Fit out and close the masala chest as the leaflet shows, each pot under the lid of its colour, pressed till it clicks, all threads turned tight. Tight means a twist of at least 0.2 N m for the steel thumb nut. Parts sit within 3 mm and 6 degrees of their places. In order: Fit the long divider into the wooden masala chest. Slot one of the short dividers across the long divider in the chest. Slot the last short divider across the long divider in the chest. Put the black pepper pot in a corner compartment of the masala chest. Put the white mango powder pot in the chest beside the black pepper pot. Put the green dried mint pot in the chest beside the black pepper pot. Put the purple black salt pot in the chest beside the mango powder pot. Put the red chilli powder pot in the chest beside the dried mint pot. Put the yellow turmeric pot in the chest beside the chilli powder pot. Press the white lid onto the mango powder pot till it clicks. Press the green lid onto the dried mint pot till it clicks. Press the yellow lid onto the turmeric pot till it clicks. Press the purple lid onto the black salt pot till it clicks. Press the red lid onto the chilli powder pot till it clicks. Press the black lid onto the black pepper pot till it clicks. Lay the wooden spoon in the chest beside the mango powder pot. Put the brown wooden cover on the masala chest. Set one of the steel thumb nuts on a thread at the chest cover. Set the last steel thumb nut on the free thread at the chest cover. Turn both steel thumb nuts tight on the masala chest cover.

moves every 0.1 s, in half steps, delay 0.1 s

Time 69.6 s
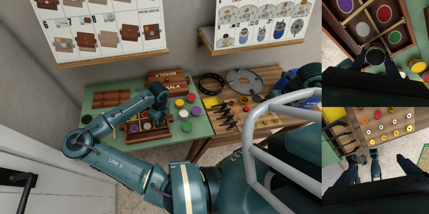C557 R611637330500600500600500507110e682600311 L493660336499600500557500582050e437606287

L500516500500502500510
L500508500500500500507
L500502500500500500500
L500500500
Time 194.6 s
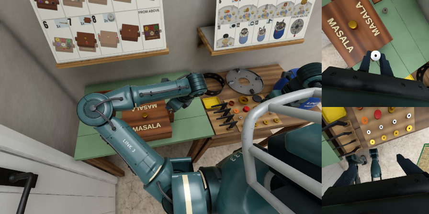C557 R611637330500600500600500506110e682599311 L507638341463590525557500582024e456582304

L509530495
hold
L502502499
hold
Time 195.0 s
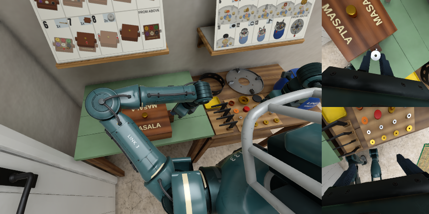C557 R611637330500600500600500507110e682599311 L510644339464590524557501582024e458583307

hold
L497502503
L493504504
L491506506
L491506506501500502500
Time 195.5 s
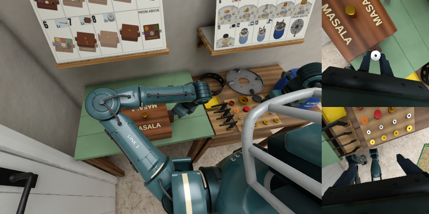C557 R611637330500600500600500506110e682599311 L510644340464590524557501582024e458583306

L491506506
L493504504
L493504506
L495508503
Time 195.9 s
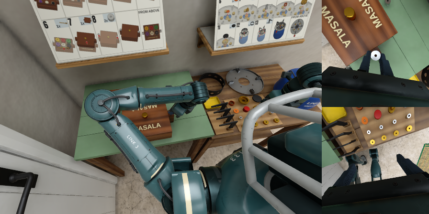C557 R611637330500600500600500506110e682599311 L508646341463590524557501582024e457584306

L499510502
L498508501
L497506503
L497506503
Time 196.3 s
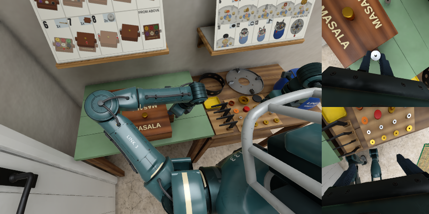C557 R611637330500600500600500506110e682599311 L507647341463590524557501582024e456585306

L498510501
L499512498
L499510498
L499506498
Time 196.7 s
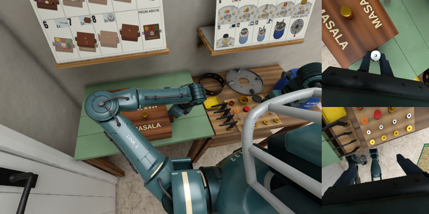C557 R611637330500600500600500506110e682599311 L507649342463590525557501582024e456586307

hold
hold
L499502498499500502512
hold
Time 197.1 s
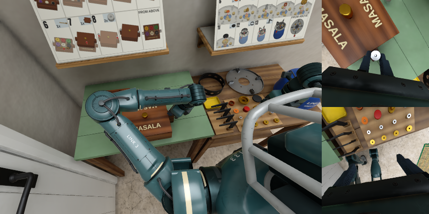C557 R611637330500600500600500506110e682599311 L507650342463590525557501582024e456587307

hold
hold
L498494501500500500506
L497476505502500501500
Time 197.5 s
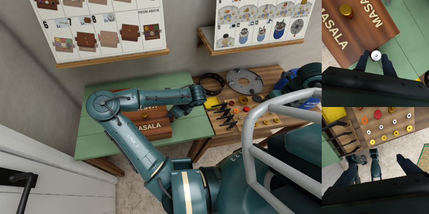C557 R611637330500600500600500506110e682599311 L507650342463590524557502582040e457587307

L495458512506502507500
L490454523513504517500
L485462535517504524500e526468505
L480474543520504528500e533462506
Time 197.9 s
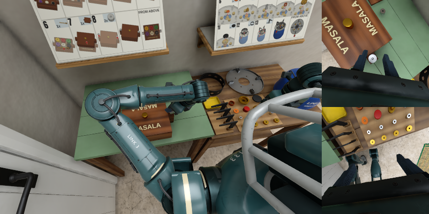C557 R611637330500600500600500506110e682599311 L505642345456584531558501581042e458583307

L479482545522506529500e533464506
L474488549522506527500e527478507
L465494555521508525500e512494507
L449504564517510518500e489510497
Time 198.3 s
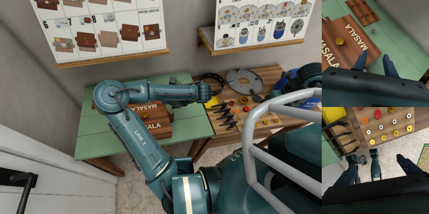C557 R611637330500600500600500507110e682599311 L500638356441567545561501579042e464577308

L437516567509512510500e461530488
L433528558497512495500e441542473
L433538543485512483500
L439538529479510477500
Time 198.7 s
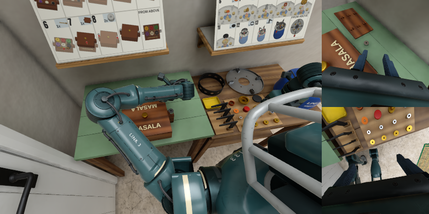C557 R611637330500600500600500506110e682599311 L486642369443565551567501574042e458582305

L449538520476508473500
L457536516476508473500
L458534513475506476500
L458532511475506476500
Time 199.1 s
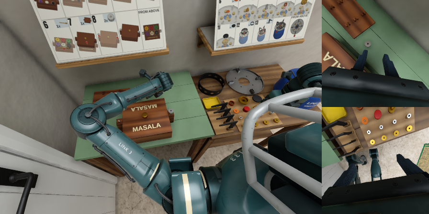C557 R611637330500600500600500506110e682599311 L475651373460582541572500569042e447589297

L458532511475506476500
L458534511475506476500
L459536511475506478500
L471538508483504484500
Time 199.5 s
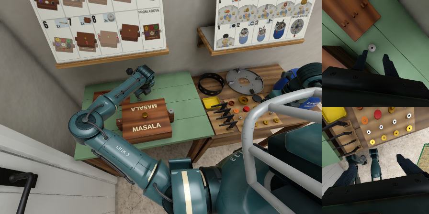C557 R611637330500600500600500506110e682599311 L465658375478594525575500566042e444595295

L485534504492502492500
L492520502495502497500
L498506501
hold
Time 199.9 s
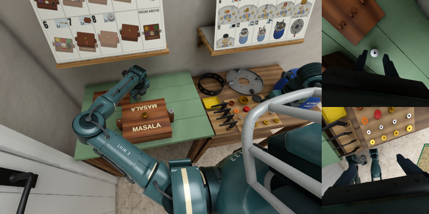C557 R611637330500600500600500506110e682599311 L462664376484597518576500565042e444598297

hold
L498508501
L498518499e500500500
L498524499e501502502
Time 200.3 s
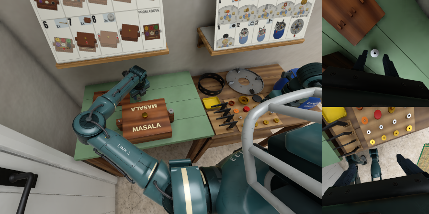C557 R611637330500600500600500506110e682599311 L462665376484597518576500565042e444598297

L500522500e501504502
L500522500
L500518500
L500510500
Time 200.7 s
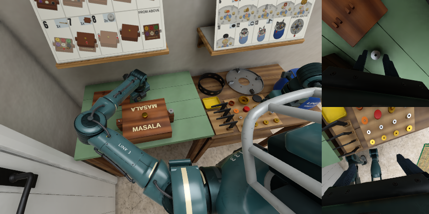C557 R611637330500600500600500507110e682599311 L462670376484597518576501565042e444599298

hold
hold
L500500500500500500474
hold
hold
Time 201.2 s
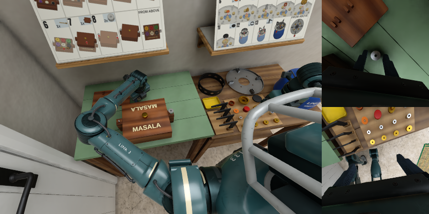C557 R611637330500600500600500506110e682599311 L462671376484597518576500565039e444600298

hold
hold
hold
hold
L500500500500500500490
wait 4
L495480497
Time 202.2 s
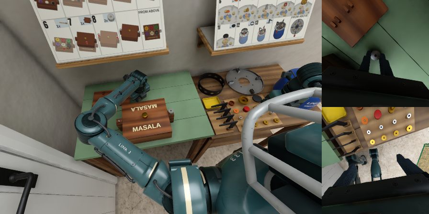C557 R611637330500600500600500506110e682599311 L462671376484597518576501565024e444600298

L485460492
L459452478
L434456462
L419462454
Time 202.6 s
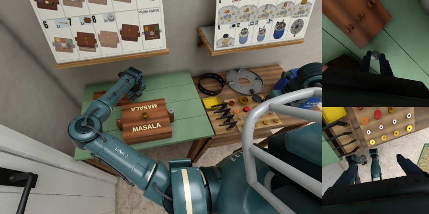C557 R611637330500600500600500506110e682599311 L455663373484597519576500565024e442599294

L414466451e469512430
L413466447e473512431
L416466444501498502500e477516430
L431466436501494502500
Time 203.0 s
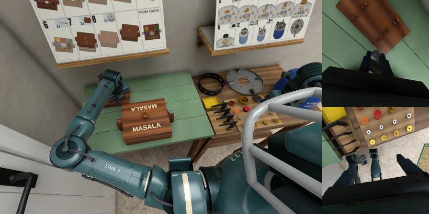C557 R611637330500600500600500506110e682599311 L437655361484597519576500565024e435601279

L454464428500488500500
L497466426498476501500
L536470432499468502500
L554474440499464502500
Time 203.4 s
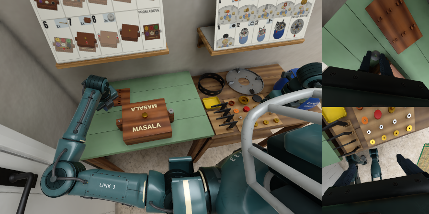C557 R611637330500600500600500506110e682599311 L431648346481597517567500574024e431608264

L557476443498462501500
L560478445498462499500
L556482448498464501500
L545496461498472501500
